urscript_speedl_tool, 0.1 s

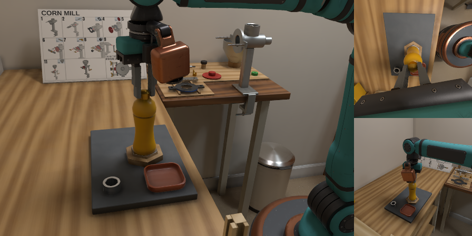R -62 260 640, -1 100 0, 87 1 49, 23. Camera 454, 2 45 89, 100 -4 0

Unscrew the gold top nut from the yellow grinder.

speedl(in_tool([0.006, 0.006, 0.001, 0.03, 0.03, -2.02]), a=5)
rq_move(222)
